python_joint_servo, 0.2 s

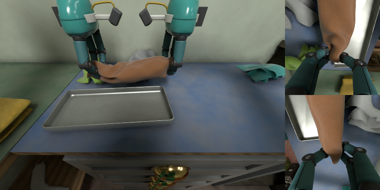R joints 82 42 -72 97 84 -87 71, 447 -78 908, 0 0 -100, 100 1 0, 0, tips 0 -6 143, 12 11 143, -12 5 148. L joints 116 46 -120 103 110 -51 65, 442 122 909, 1 0 -100, -100 1 -1, 1, tips 0 15 145, 12 -4 147, -12 -1 147. Torso joints 486. Base. Head 0 43. Camera 191 -1 1048, 73 0 -68, 0 -100 0
right.servo_j([1.439, 0.725, -1.254, 1.692, 1.458, -1.524, 1.244])
right.gripper.move(0.000)
right.move_thumb(0.000, -0.006, 0.143)
right.move_index(0.012, 0.011, 0.143)
right.move_middle(-0.012, 0.005, 0.148)
left.servo_j([2.021, 0.804, -2.096, 1.790, 1.919, -0.884, 1.131])
left.gripper.move(0.001)
left.move_thumb(0.000, 0.015, 0.145)
left.move_index(0.012, -0.004, 0.147)
left.move_middle(-0.012, -0.001, 0.147)
torso.move(0.486)
base.move(0.000, 0.000, 0.000)
head.move(-0.001, 0.749)

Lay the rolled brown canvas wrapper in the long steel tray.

right.servo_j([1.438, 0.726, -1.253, 1.693, 1.459, -1.524, 1.243])
right.move_thumb(0.000, 0.007, 0.136)
right.move_index(0.012, 0.006, 0.142)
right.move_middle(-0.012, -0.015, 0.139)
left.gripper.move(0.000)
left.move_thumb(0.000, -0.004, 0.136)
left.move_index(0.012, 0.013, 0.139)
left.move_middle(-0.012, 0.014, 0.138)
base.move(0.000, 0.004, 0.000)
